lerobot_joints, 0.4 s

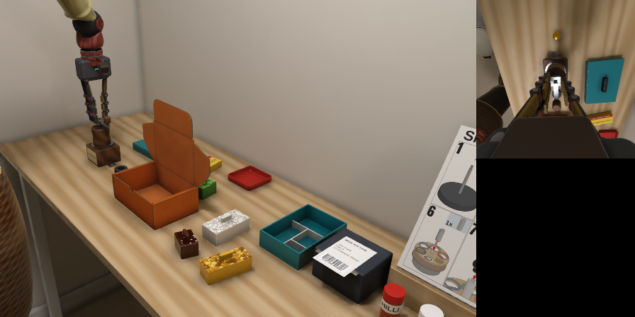R joints -13 32 22 85 0 41 -57, 646 147 159, 0 0 -100, 94 -34 0, 23. Torso joints 364. Base. Camera -283 -847 625, 80 43 -43, 48 -88 2
{"j1.pos": -13.3, "j2.pos": 31.6, "j3.pos": 22.3, "j4.pos": 84.7, "j5.pos": 0.3, "j6.pos": 41.2, "j7.pos": -56.9, "grip.pos": 18, "t1.pos": 363.5, "forward.pos": 0.0, "left.pos": 0.0, "turn_left.pos": 0.0}

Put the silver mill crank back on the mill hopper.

{"j1.pos": -13.3, "j2.pos": 32.3, "j3.pos": 22.7, "j4.pos": 84.5, "j5.pos": 0.2, "j6.pos": 40.3, "j7.pos": -56.8, "grip.pos": 0, "t1.pos": 363.5, "forward.pos": 0.0, "left.pos": 0.0, "turn_left.pos": 0.0}
